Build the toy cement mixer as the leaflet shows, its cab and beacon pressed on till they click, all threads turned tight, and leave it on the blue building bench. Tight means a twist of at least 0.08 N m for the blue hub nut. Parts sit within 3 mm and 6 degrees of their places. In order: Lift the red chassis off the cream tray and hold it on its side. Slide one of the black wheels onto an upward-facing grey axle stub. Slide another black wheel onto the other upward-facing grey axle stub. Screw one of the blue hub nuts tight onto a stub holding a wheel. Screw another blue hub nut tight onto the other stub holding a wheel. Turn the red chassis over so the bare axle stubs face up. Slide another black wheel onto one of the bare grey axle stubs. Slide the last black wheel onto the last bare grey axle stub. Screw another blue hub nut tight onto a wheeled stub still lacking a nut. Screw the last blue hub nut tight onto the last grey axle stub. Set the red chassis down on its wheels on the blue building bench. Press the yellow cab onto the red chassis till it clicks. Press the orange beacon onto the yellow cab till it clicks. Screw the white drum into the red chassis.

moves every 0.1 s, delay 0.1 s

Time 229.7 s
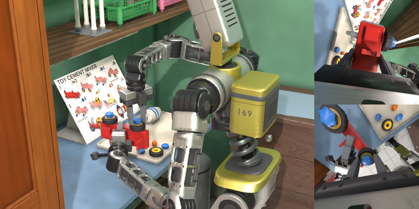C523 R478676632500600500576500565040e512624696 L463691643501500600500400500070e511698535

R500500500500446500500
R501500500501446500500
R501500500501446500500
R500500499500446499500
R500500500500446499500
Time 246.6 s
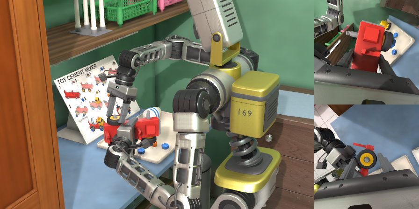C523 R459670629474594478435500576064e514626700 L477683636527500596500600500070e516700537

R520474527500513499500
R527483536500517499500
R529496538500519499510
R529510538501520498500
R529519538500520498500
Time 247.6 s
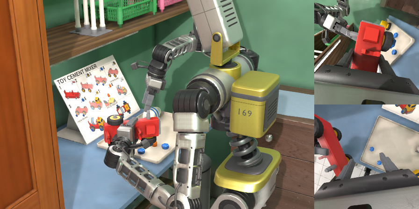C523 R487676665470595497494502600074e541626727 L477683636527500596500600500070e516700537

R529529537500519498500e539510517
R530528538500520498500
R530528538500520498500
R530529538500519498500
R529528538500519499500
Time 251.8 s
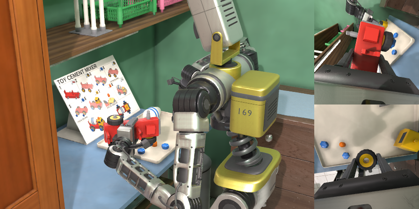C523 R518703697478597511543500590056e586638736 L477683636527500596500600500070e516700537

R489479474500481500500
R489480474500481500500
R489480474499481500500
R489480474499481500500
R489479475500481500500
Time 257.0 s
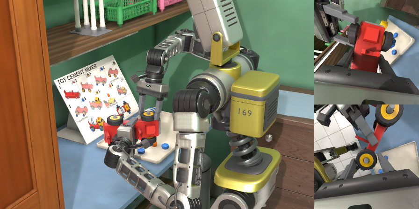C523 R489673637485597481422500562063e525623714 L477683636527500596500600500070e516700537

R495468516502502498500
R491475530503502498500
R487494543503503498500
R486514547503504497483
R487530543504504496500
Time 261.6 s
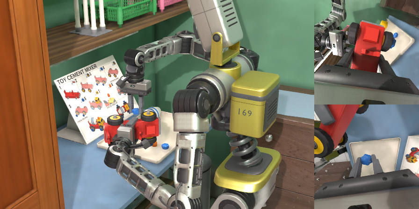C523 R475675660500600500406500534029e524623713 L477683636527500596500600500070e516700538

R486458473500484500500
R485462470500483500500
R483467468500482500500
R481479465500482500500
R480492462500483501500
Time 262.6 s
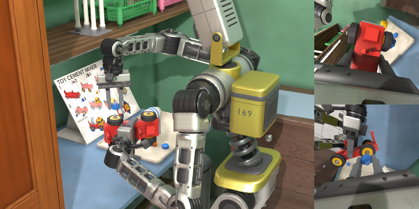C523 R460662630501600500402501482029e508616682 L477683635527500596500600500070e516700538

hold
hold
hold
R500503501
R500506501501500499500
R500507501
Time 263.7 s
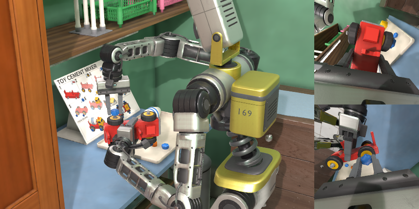C523 R459666630501600501402501480029e508619682 L477683636527500596500600500070e516700538

R500503500
R500503500
hold
R501502500500502499500
R501501500500513499500
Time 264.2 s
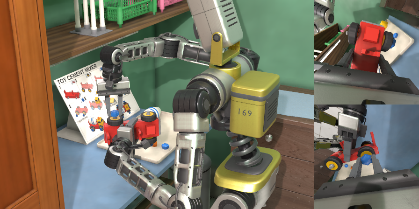C523 R459667630500600500402501481029e508619682 L477684636527500596500600500070e516700538

R501501500500527500500
R500501500501541500500
R500501500501550500500
R500502500501554500500
R501502500501555500500e502492500
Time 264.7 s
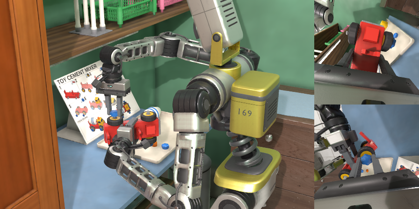C523 R459667630501600500410501543029e508618682 L477684635527500596501600500070e516700538

R501501500501555500500
R500501500501555501500
R500502500501555501500
R500502501501554500500
R500501501501554500500
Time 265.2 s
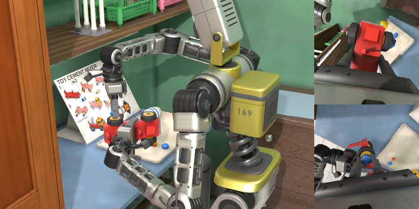C523 R459667630501600500488500599029e508615682 L477684636527500596500600500070e516700538

R500501501501555501500
R500501501501555501500
R500501501501555500500
R500501500501555500500
R500501500502554500500
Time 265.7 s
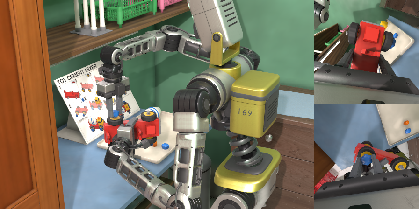C523 R459667630500600500583500556029e509611682 L477684636527500596500600500070e516700538

R501501500501554499500
R501501501501553499500
R500501501501546500500
R501501500501535500500
R501498500500520500500
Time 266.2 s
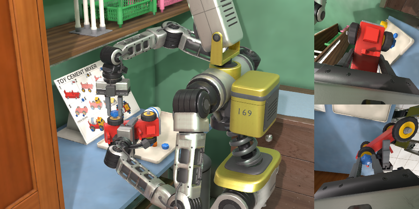C523 R459667630500600500598500479029e510608681 L477684636527500596500600500070e516700538

R501496500
R500496500500501499500
R500497500
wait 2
R500500500500500500500
hold
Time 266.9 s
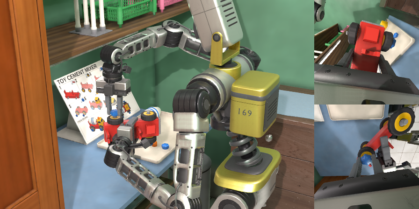C523 R459667630500600500595500468029e510607680 L477683636527500596499600500070e516700538

hold
hold
R500499500500500500511
hold
hold
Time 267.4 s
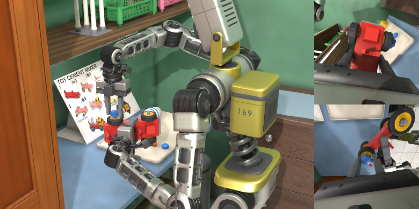C523 R459667630500600500595500467040e510607680 L477684636527500596500600500070e516700538

hold
hold
R501499500500490499500
R501499500500477499500
R501499500500464499500
R500500500500453500500
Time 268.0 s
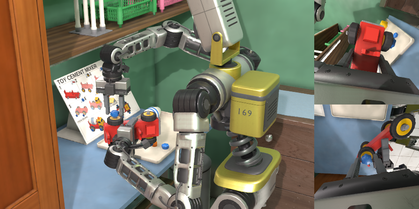C523 R459666630501600500598499483040e510608680 L477683636527500596500600500070e516700538

R500501500500448500500
R500501500499446500500
R500501500499446500500
R500501501500446500500
R501501500500446500500
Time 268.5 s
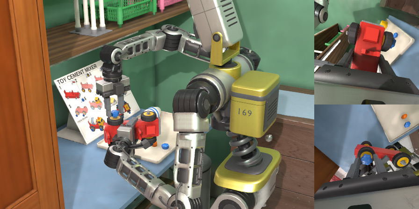C523 R459667630501600500573500569040e509612682 L477683636527500596500600500070e516700538

R500501500500446500500
R500501500500446500500
R500501500500446500500
R500501500499446499500
R500500500499446499500
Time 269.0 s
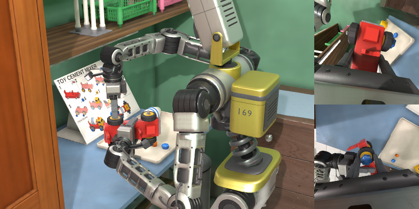C523 R459667630500600501482499598040e508615682 L477683636527500596500600500070e516700538

R500500500500446500500
R501500500500446500500
R500500500500446500500
R500500500499446500500
R500500500499446500500
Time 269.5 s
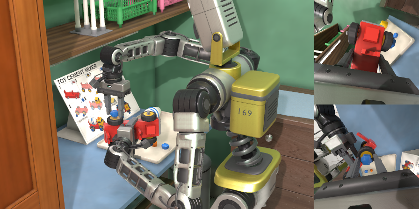C523 R459667630501600501408500539040e508617682 L477683636527500596500600500070e516700538

R500500500500446500500
R500500500500446499500
R500500500500446499500
R500500500499446500500
R500500499499446500500
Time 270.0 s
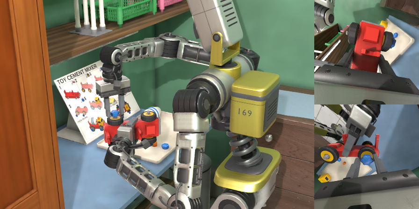C523 R459667630501600501417501444040e507620682 L477683636527500596500600500070e516700538

R500500500500447500500
R500500500500447500500
R501500500500452500500
R501500500500461500500
R500500500500476500500
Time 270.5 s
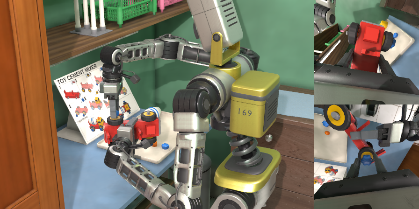C523 R459667630500600500498500400040e507621683 L477683636527500596500600500070e516700538

R500499500500490499500
hold
R500500500500500500486
hold
hold
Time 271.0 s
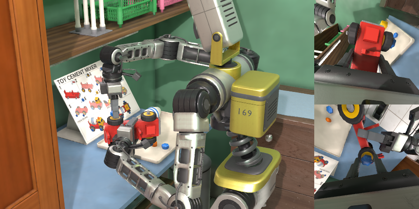C523 R459667630501600500520500402031e507621682 L477683636527500596500600500070e516700538

hold
hold
R500500500500510500495
R500500500500523500500
R500500500501536500500
R500500500501546501500
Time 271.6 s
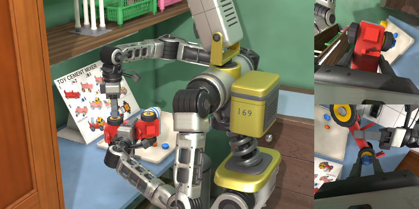C523 R459667630501600500498500400029e507621682 L477683636527500596500600500070e516700538

R500500500501552501500
R500500500500554500500
R500500500500554500500
R500500501501554500500
R500500501501554500500
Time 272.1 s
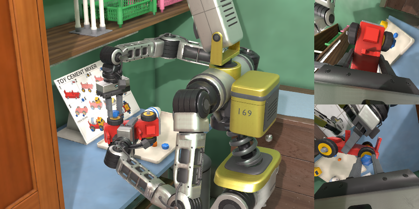C523 R459667630501600500412501453029e507619682 L477683636527500596500600500070e516700538

R500501501501554500500
R500501500501554500500
R501500500501554500500
R501500500501554500500
R500500500501554500500
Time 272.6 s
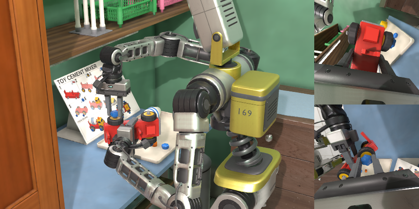C523 R459667630501600500408501539029e508618682 L477683636527500596500600500070e516700538

R500501500501554500500
R500501500501554501500
R501500500501554501500
R501500501501554501500
R500501500501554500500
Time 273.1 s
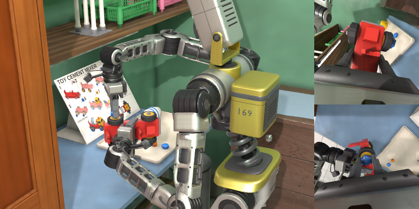C523 R459668630501600500482500598029e508616682 L477683636527500596499600500070e516700538

R500501500501554500500
R500500500502554500500
R501500500502554500500
R501501501501554500500
R501501500501554499500
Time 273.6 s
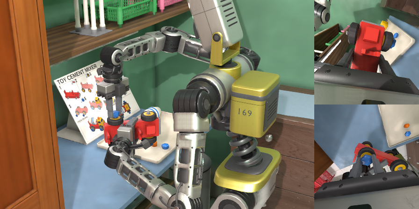C523 R459668630500600500573500568029e509613682 L477683636527499596500600501070e517700538

R501500500501554499500
R501500500501553499500
R501500500500547500500
R501500500500539500500
R501500500500525499500
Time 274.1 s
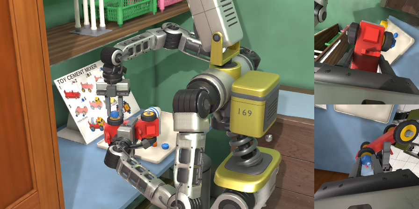C523 R459668630500600500599500483029e510609681 L477683636527500596500600500070e516700538

hold
hold
R500500500500500500511
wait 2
R500500500500500499500
hold
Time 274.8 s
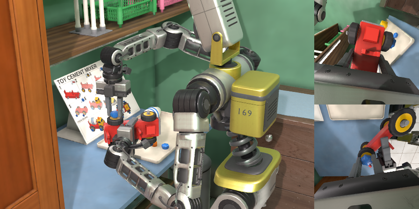C523 R459668630500600500595500468029e510608681 L477683636527500596500600500070e516700538

hold
hold
R501500500500490500500
R501500500500477500500
R500500500500464500500
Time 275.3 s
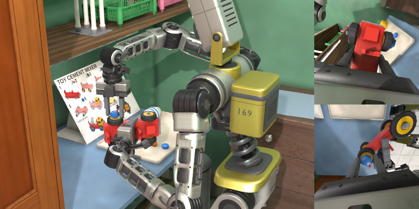C523 R459668630501600501598499478040e510609681 L477683636527500596500600500070e516700538

R500500500500454500500
R500500500499448500500
R500500500499446500500
R500500500500446500500
R500500500500446500500
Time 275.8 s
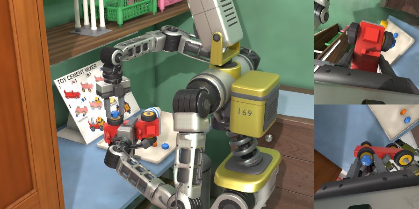C523 R459668630501600500579499561040e509612682 L477683636527500596500600500070e516700538

R500500500500446500500
R500500500500446499500
R500500500500446499500
R500500500499446500500
R500500500499446500500
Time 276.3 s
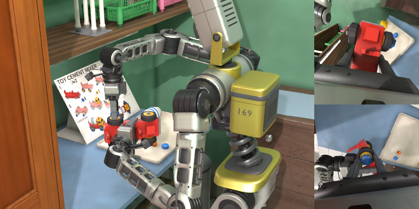C523 R459668630501600501492499600040e508615682 L477683635527500596500600500070e516700538

R500500500500446500500
R500500500500447500500
R500500500499446500500
R501500500499446499500
R501500500500446500500
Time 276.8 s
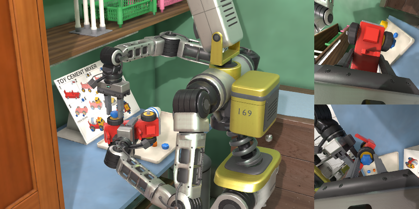C523 R459668630501600500412501547040e508618682 L477683636527500596500600500070e516700538

R500500500500446500500
R500500500499446500500
R500500500499447499500
R500500500500447500500
R500500500500446500500
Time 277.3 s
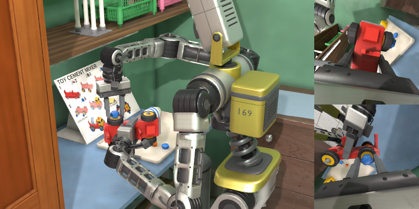C523 R459668630501600500417501444040e507620683 L477683636527500596500600500070e516700538

R500500500500446500500
R500500500500446500500
R500500499500446500500
R500500500500452499500
R500500500500462499500
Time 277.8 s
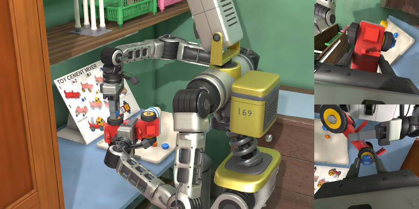C523 R459668630500600501491501400040e507621683 L477683636527500596500600500070e516700538

R500500500500476500500
R500500500500490500500
hold
R501500500500500500486
hold
